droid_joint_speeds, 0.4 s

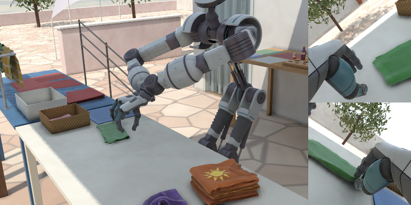R joints 86 45 -94 116 -14 -72 98, 743 -104 36, 55 0 -84, 84 -1 55, 2, tips 21 46 152, 30 67 155, 6 69 153. L joints 122 46 -119 102 39 -42 78, 820 177 86, 14 -2 -99, -98 16 -14, 44, tips 21 -26 153, 29 -90 155, 6 -90 154. Torso joints 453. Base. Camera 1583 1714 747, -49 -82 -30, -85 53 -5

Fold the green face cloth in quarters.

[0.00, 0.00, 0.00, 0.00, 0.00, 0.00, 0.00, 0.77, -0.002, -0.028, 0.006, -0.001, 0.025, 0.002, -0.001, 0.021, 0.003, 0.00, 0.00, 0.00, 0.00, 0.00, 0.00, 0.00, 0.63, 0.000, 0.000, 0.000, 0.000, 0.000, 0.000, 0.000, 0.000, 0.000, 0.000, 0.000, 0.000, 0.000]
